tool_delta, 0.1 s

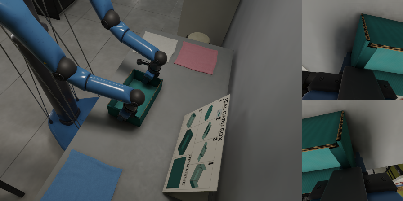R -97 910 565, -35 93 13, -39 -2 -92, 20. L 25 914 829, -29 94 14, -42 1 -91, 14. Base. Camera 934, 5 80 60, 100 -6 0

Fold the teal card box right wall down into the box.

R500500512499494500500 L502500520501491500496 B501500499
